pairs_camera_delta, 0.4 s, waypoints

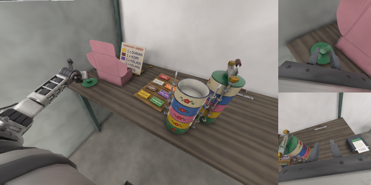R 490 15 232, 48 -2 88, 81 40 -44, 34. L -383 -114 740, -11 -11 99, 99 -9 10, 34. Base. Head 26 42. Camera 502, 0 -74 -67

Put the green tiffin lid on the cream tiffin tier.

R: position x=+0 y=+0 z=+0 | L: position x=-1 y=-1 z=+5 | base forward=+0 left=+0 turn_left=+0.0 | head pan=+0.6 tilt=+0.0
